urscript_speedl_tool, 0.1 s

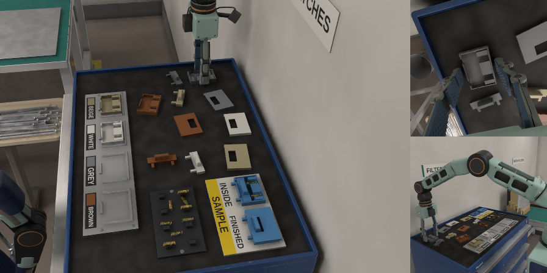R 7 690 1037, 0 100 0, 21 0 -98, 60. Camera 716, 2 67 74, 100 -2 0

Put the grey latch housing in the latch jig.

speedl(in_tool([0.000, 0.000, 0.000, 0.00, 0.00, 0.00]), a=5)
rq_move(169)
